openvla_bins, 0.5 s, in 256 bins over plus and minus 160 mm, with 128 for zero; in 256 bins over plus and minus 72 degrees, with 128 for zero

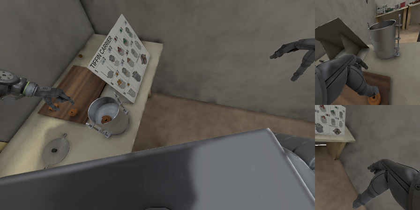R 411 -126 377, 0 46 89, -17 -88 45, 81, tips 13 -11 103, 18 89 104, 3 90 105, -11 90 102, -24 88 86. L -444 4 557, 19 71 68, -87 44 -21, 36, tips 13 -6 104, 13 -73 105, 5 -37 62, -8 -33 55, -18 -34 49. Base. Camera 614, 0 -46 -89

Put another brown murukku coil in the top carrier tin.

128 128 128 128 128 128 255 128 128 128 128 128 128 128 128 128 128 128 128 128 128 128 118 138 153 128 126 125 114 128 128 128 128 128 128 128 128 128 128 128 128 128 129 129 128 128 128
